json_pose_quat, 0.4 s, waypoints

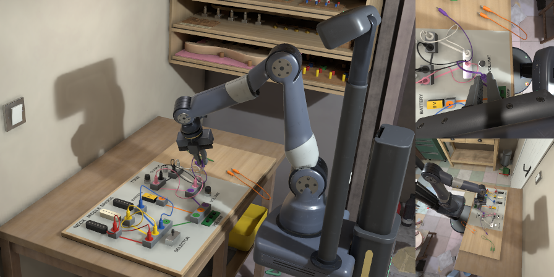R 420 4 171, -12 -38 -92, -94 -25 23, 11. Base. Camera -272 1505 1035, 37 -82 -43, -90 -43 5
{"arm": {"position": [0.420, 0.004, 0.171], "rotation": [0.192, 0.787, -0.583, 0.065], "gripper": 0.011}, "base": [0.000, 0.000, 0.000]}

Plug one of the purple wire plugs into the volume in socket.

{"arm": {"position": [0.440, 0.023, 0.168], "rotation": [0.222, 0.771, -0.548, 0.237], "gripper": 0.000}}
